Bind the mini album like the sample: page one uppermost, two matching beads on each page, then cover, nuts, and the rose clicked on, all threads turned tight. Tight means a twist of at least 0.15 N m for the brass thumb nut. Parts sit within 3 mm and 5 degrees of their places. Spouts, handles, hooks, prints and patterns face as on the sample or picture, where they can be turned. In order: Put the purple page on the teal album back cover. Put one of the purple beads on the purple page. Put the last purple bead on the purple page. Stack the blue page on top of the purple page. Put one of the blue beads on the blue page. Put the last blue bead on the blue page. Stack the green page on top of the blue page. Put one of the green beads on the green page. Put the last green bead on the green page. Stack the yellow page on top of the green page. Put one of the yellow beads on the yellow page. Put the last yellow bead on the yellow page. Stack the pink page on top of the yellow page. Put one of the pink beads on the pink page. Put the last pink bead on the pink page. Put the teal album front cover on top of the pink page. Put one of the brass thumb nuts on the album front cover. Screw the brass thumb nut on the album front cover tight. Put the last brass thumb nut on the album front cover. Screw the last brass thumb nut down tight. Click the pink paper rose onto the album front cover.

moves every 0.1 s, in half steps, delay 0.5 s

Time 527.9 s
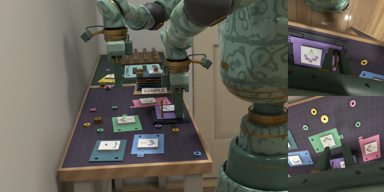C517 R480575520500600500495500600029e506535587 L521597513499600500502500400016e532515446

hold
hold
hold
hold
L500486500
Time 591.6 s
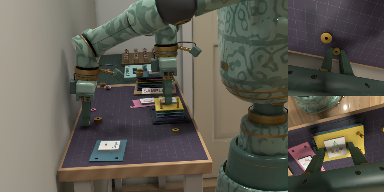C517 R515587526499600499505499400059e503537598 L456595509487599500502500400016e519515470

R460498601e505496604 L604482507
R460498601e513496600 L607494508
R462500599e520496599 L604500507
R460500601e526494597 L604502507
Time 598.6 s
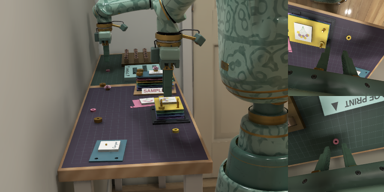C517 R456589668499600499505499400029e528523675 L515579497495600501502501400029e543497434

hold
L500514500
L500528500
L500538500
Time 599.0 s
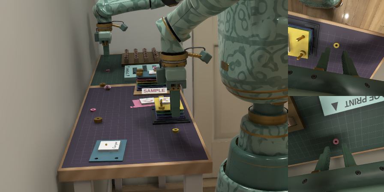C517 R456589668499600499505499400029e528523675 L517589492499600500502500400029e545502432

L500542500
L502536499
L503526500
hold
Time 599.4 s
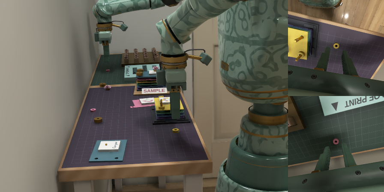C517 R456589668499600499505499400029e528523675 L517591492499600500502500400029e544504433

L500504500
hold
L500500500500500500483
hold
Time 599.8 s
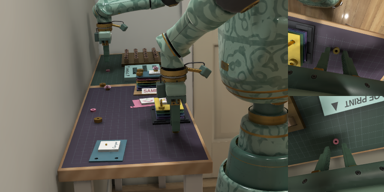C517 R456589668499600499505499400029e528523675 L517598492499600500502500400029e543509434

hold
hold
L501498502500500500494
hold
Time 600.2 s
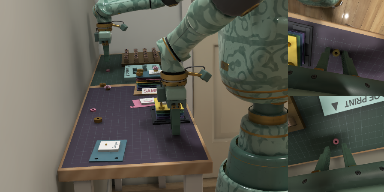C517 R456589668499600499505499400029e528523675 L517600492499600500502500400027e543509434

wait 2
L500480500
L500456500
L501432504e505452493
L503418513
L505414530
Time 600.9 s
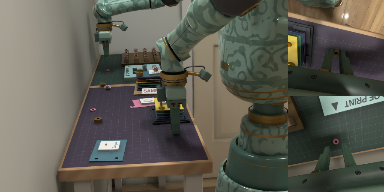C517 R456589668499600499505499400029e528523675 L517600492499600500502500400016e543509434

L508422549
L511450567
L514478578
L514496568
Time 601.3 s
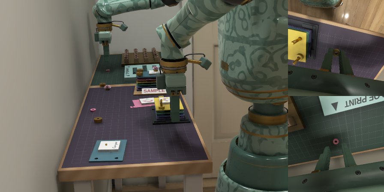C517 R456589668499600499505499400029e528523675 L517587493498600500502500400016e544501433

L509500547
L505500524
hold
hold
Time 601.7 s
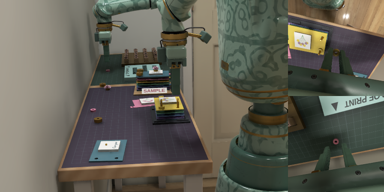C517 R456590668499600499505499400029e528523675 L519576506499600499502499400016e536493441

hold
L501512502
L501524504
L501528504
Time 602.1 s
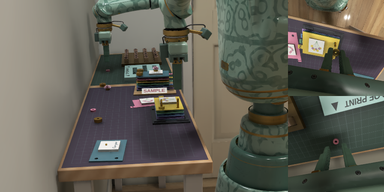C517 R456589668499600499505499400029e528523675 L521576512499600500502500400016e531493446

L503526503
L503520500
L502516499
L500510500
L500510500
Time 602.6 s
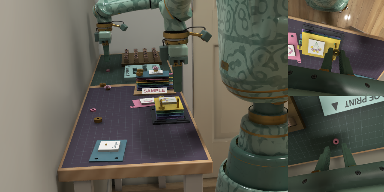C517 R456589668499600499505499400029e528523675 L521579513499600500502500400016e530496447

hold
hold
hold
L500514500
